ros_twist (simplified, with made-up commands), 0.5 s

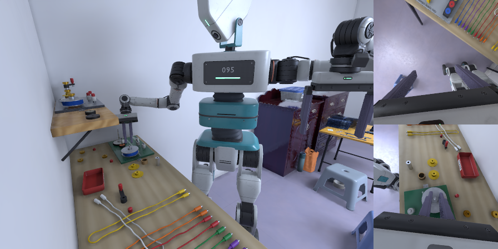R 102 -555 99, 48 29 -83, 52 -85 0, 21. L 349 311 318, 0 0 -100, 0 -100 0, 128. Base. Camera 935 51 515, -91 -27 -32, -28 96 -3

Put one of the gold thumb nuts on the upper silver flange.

right_twist: {linear: {x: 0.000, y: 0.071, z: 0.100}, angular: {x: -0.05, y: 0.07, z: 0.00}}
right_gripper: {position: 0.046}
left_twist: {linear: {x: 0.000, y: 0.000, z: 0.000}, angular: {x: 0.00, y: 0.00, z: 0.00}}
left_gripper: {position: 0.128}
cmd_vel: {linear: {x: 0.000, y: 0.000}, angular: {z: 0.000}}
